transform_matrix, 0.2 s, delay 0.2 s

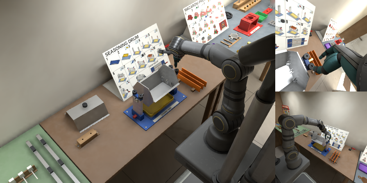R 451 -136 233, 1 0 -100, 39 -92 0, 18, tips 12 18 105, 13 61 105, 6 36 62. Base. Camera -169 741 1116, 50 -48 -72, -70 -72 -1
matrix: 0.921 0.388 0.007 0.451 0.388 -0.921 0.003 -0.136 0.008 0.000 -1.000 0.233; gripper: 0.018; thumb: 0.012 0.018 0.105; index: 0.013 0.061 0.105; middle: 0.006 0.036 0.062
base: 0.000 0.000 0.000

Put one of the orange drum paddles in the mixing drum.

matrix: 0.921 0.388 0.007 0.451 0.388 -0.921 0.003 -0.136 0.007 0.000 -1.000 0.233; gripper: 0.071; thumb: 0.013 -0.008 0.104; index: 0.018 0.088 0.105; middle: 0.004 0.074 0.104
